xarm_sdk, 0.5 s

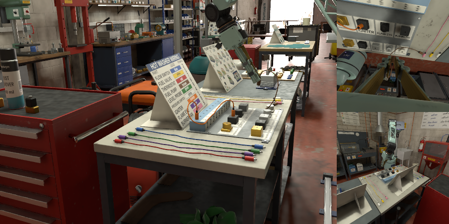R 490 -519 1036, -51 -1 -86, 0 -100 1, 14. Base. Camera 231 980 1315, 40 -87 -28, -91 -41 -3
arm.set_servo_cartesian([490.2, -518.6, 1035.6, 179.5, 30.8, -0.2])
arm.set_gripper_position(65)
base.move(0.0, 0.0, 0.0)

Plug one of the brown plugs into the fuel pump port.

arm.set_servo_cartesian([446.4, -493.8, 979.9, 179.7, 37.8, -0.4])
arm.set_gripper_position(0)
base.move(0.0, -0.2, 0.0)
